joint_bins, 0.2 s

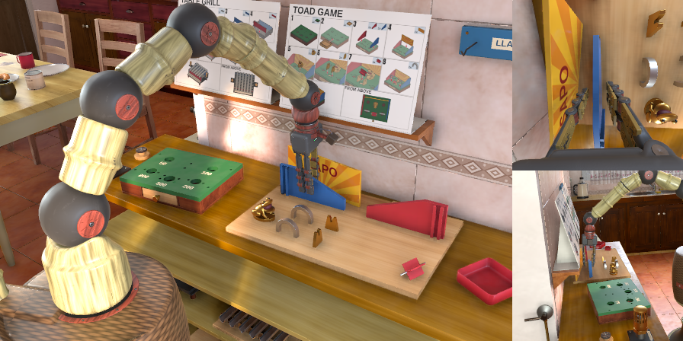R joints 29 32 24 74 2 44 -101, 648 -337 76, 10 -3 -99, -94 33 -10, 38. Torso joints 159. Base. Camera -697 -598 829, 85 27 -46, 27 -96 -6

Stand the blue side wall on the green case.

128 126 129 131 128 127 127 0 128 128 128 128
